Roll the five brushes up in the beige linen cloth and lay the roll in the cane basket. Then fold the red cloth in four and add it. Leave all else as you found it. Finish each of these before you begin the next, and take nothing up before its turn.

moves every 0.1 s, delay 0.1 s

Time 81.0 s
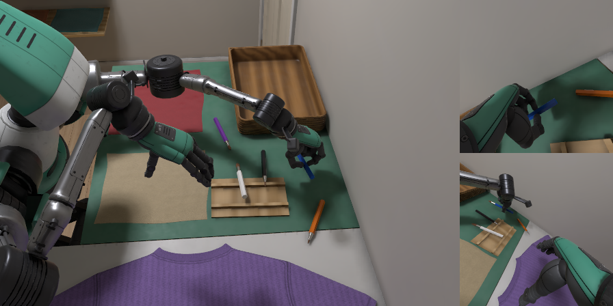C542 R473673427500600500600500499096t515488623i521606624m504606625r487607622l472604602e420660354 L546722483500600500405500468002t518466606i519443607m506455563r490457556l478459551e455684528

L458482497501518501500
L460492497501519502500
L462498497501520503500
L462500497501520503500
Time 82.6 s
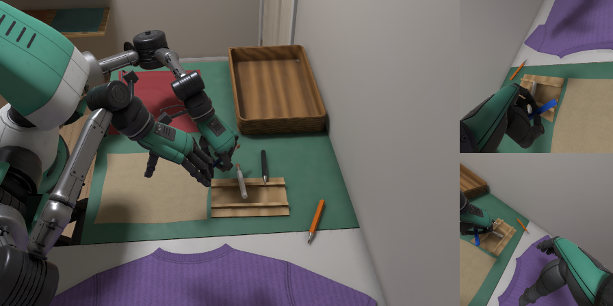C542 R473673427500600500600500499096t515488623i521606624m504606625r487607622l472604602e420660354 L488717477496600509424491564002t518466606i519443607m506455563r490457556l478459551e441686566

L464500496501519502500
L463500496501519502500
L463499497501519503500
L463499497501520503500
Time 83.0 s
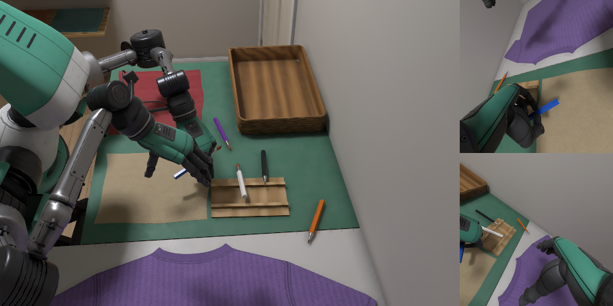C542 R473673427500600500600500499096t515488623i521606624m504606625r487607622l472604602e420660354 L476717475496599511441489580002t518465606i519443607m506455563r490457556l478459551e438687569

L463500496501520502500e497500503
L463502496501519502500e498500502
L463504496501519502500e499502501
L464508497501519503500e500506500
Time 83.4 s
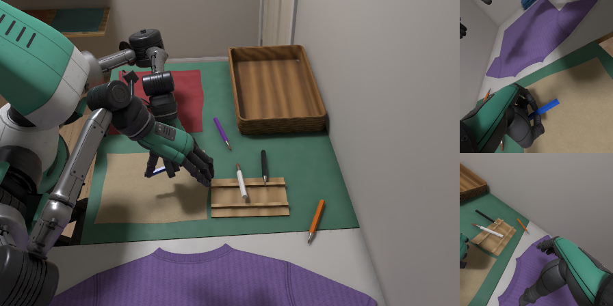C542 R473673427500600500600500499096t515488623i521606624m504606625r487607622l472604602e420659354 L459717474497599514468486594002t518465606i519443607m506455563r490457556l478459551e437687570

L470516497501516502500e500508500
L477523497500512502500
L485528498500507501500
L492527499500504501500
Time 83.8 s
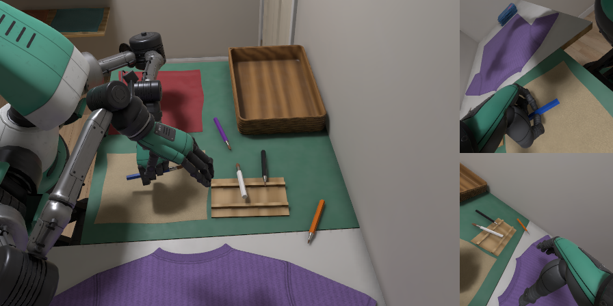C542 R473674427500600500600500499096t515488623i521606624m504606625r487607622l472604602e420660354 L447723472498599516490484598002t518465606i519443607m506455563r490457556l478459551e437690571

L497518500
Lt501496499i500504499
Lt500499500i500501500
Lt500501500i500499500
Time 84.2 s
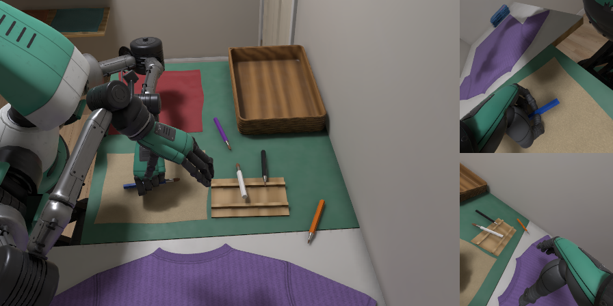C542 R473673427500600500600500499096t515488623i521606624m504606625r487607622l472604602e420660354 L445730472498599516494484599002t518465606i519443607m506455563r490457556l478459551e436694571

Li500498499
Lt500503500i500498499
Lt500503500i500497500
Lt500504500i500495500m500501502r500501502l500501501
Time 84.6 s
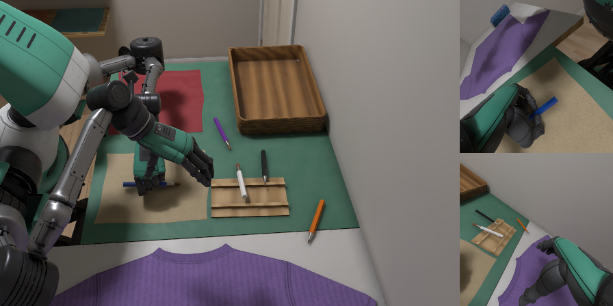C542 R473673427500600500600500499096t515488623i521606624m504606625r487607622l472604602e420660354 L445730472498599516494484599004t518467606i519441607m506455563r490457556l478459551e436694571

Lt500502500i499496500m500501505r500503503l500501503
Li499497500m500500506r500502506l500501503
Lm500500506r500501504l501501505
Lt499500500m500500506r500500503l500500504
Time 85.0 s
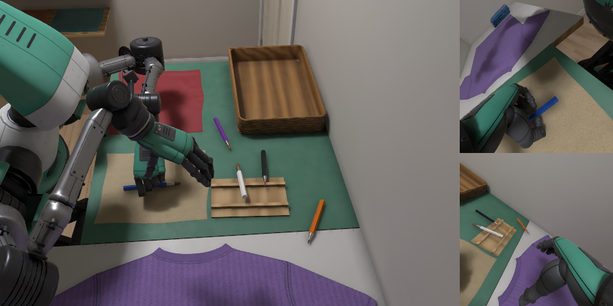C542 R473673427500600500600500499096t515488623i521606624m504606625r487607622l472604602e420660354 L445730472498599516494484599009t518470606i518437607m506456566r490459558l478460553e436694571

Lm500501505r500500502l500500503
Lr500500502l500500502
Lr500500502
Lr500500502
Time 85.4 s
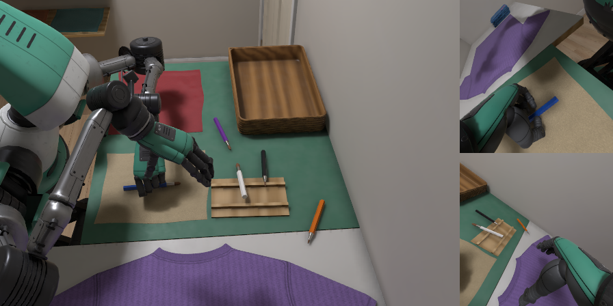C542 R473673427500600500600500499096t515488623i521606624m504606625r487607622l472604602e420660354 L445730472498599516494484599009t517470606i518436607m506456574r490460563l478460558e436694571

Lr500500502l501500501
L503491501500499500500t500504500i499496500r500500502
L508477503500497500500
L518470505499493499500
L527478507499487499500
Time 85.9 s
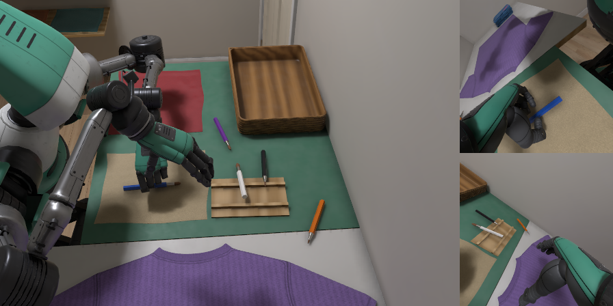C542 R473673427500600500600500499096t515488623i521606624m504606625r487607622l472604602e420660354 L447725473498599515491484598014t517473606i517433607m506457574r490460566l479460559e436693571

L533488508499482498500
L535496509499480498500e495494506
L535498509499480498500
L534499509498480498500
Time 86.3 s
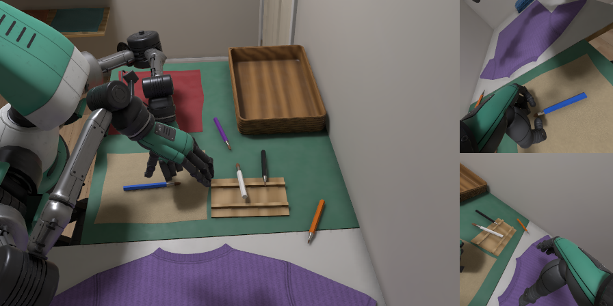C542 R473673427500600500600500499096t515488623i521606624m504606625r487607622l472604602e420660354 L458720475496599513471486595014t517474606i517432607m506457574r490460566l479460559e435690572

L534500509498480498500
L534500509499480498500
L534500509499481498500
L534499508499481497500
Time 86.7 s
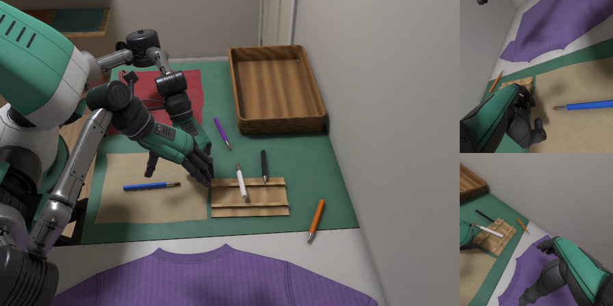C542 R473673427500600500600500499096t515488623i521606624m504606625r487607622l472604602e420660354 L474720480495599510443489581014t517474606i517432607m506457574r490460566l479460559e434689573

L534500509499480497500
L534500509499480497500e504496496
L533500509498480498500e504496496
L533499508498481498500e506497493
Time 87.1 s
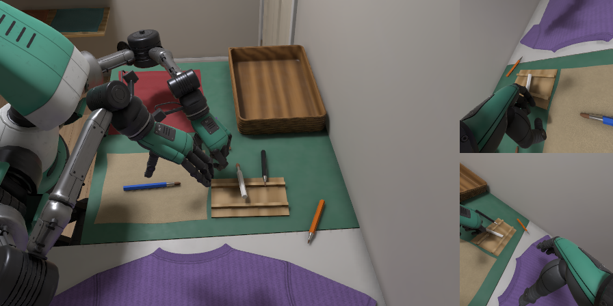C542 R473673427500600500600500499096t515488623i521606624m504606625r487607622l472604602e420660354 L487720483496600507423492563014t517474606i517432607m506457574r490460566l479460559e435689572

L533499508499481498500e507499492
L534499509499480498500e508498491
L534500509499480498500
L534500509499480498500
